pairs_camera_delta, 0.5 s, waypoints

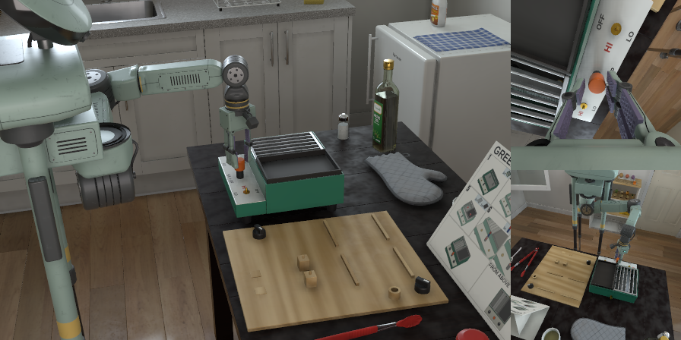R -42 -34 1848, 4 89 45, -84 27 -47, 36. Base. Camera 939, -4 -89 -45

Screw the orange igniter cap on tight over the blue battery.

position x=+0 y=+0 z=+0 rotation rx=+0.4 ry=+12.5 rz=+6.6 grip=-15 | base forward=+0 left=+0 turn_left=+0.0
